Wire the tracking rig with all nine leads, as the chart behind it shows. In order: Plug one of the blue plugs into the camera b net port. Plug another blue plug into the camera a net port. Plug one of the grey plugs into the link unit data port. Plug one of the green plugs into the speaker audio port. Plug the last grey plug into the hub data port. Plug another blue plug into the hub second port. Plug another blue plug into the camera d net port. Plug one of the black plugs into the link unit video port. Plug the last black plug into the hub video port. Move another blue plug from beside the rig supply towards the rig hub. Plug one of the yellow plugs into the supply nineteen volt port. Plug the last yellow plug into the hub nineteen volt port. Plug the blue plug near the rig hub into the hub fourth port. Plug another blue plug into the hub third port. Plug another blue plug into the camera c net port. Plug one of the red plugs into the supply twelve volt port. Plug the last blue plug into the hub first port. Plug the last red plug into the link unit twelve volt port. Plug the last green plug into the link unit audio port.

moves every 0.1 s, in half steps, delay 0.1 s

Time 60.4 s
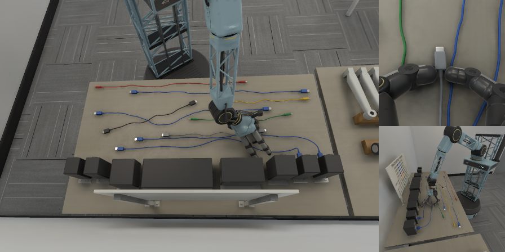C567 R562740338567574495504489401010t500481658i530614666m500514660r470625657e510585393

Rt500508497i500497502m500488494r500493506
hold
Rt500508496i500497502m500487493
Rt500509496i500496502m500486492r500493506
hold
R499506501t500510495i500496502m500484491
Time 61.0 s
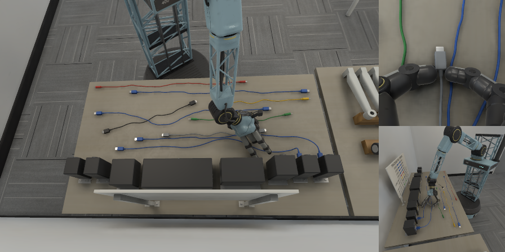C567 R562740338567574495504489401009t500481658i530609669m500514661r470625657e510585393

hold
R497506500t500511494i500497502m500483490r500493506
hold
Ri500497502m500482489r500493506
hold
Rt500512493i500497502m500480488r500493506
R497504503
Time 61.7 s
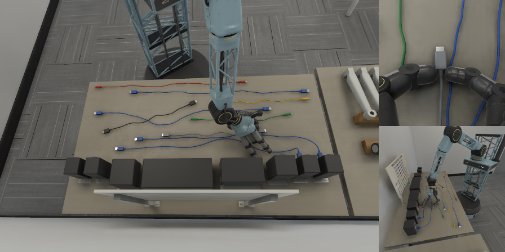C567 R562740338567574494504489401009t500482658i530604672m500514661r470624658e510585393

R497498503t500513492i500497502m500479486
R495490503
R490482502t500514492i500497501m500478486r500493506
R484476499t500515491m500477485r500492506
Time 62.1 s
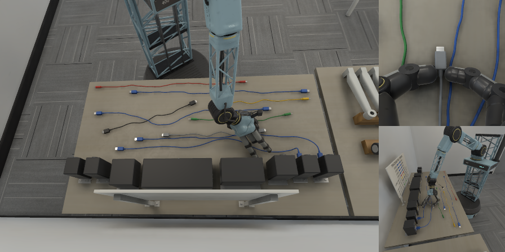C567 R561739338567574495504489401009t500481658i530601674m500514660r470621660e510584393

R479476497t500514492i500497501m500479487r500492506
R477480499t500511494i500495502m500484491r500492506
R486488501t500508495i500495502m500488493r500492505
hold
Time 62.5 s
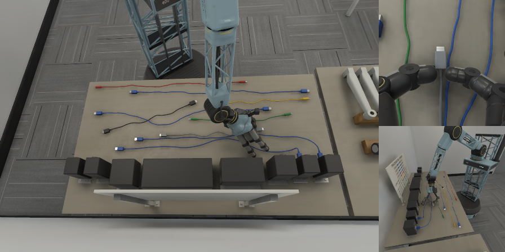C567 R557734338567574495504491401009t500482658i530597675m500514661r470612668e508580394

Ri500499501r500497502
Rr500496502
R499498499500502500500
R493492496500508500500r500498501
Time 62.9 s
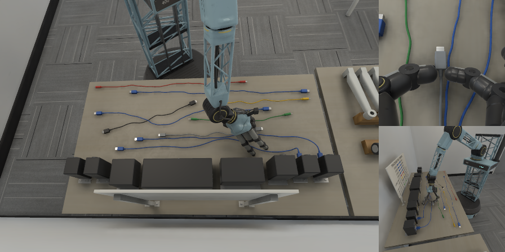C567 R557734338567574496504491400009t500482658i530594677m500514661r470606672e507580394

R485486492500516500500r500497501
R474480487500532500500
R465476485500544500500
R462474485500552500500t500509495m500486492r500496502
